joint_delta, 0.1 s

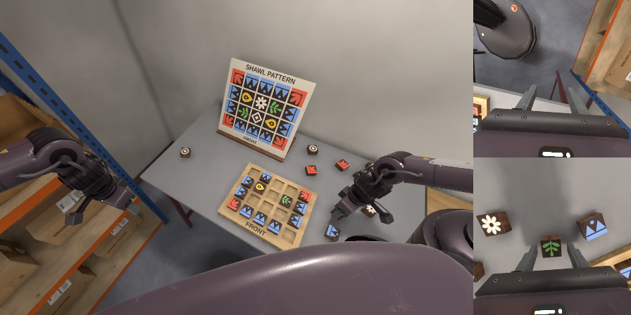R joints 71 96 -116 110 -47 -12 82, 257 -459 833, 0 -1 -100, -30 95 0, 60. L joints 88 55 -104 108 -75 -6 106, 434 242 944, 0 0 -100, 59 80 0, 60. Torso joints 814. Base. Camera 124 -22 1516, 56 -17 -81, -28 -96 0

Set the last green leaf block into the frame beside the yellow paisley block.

R493488493489514502501470
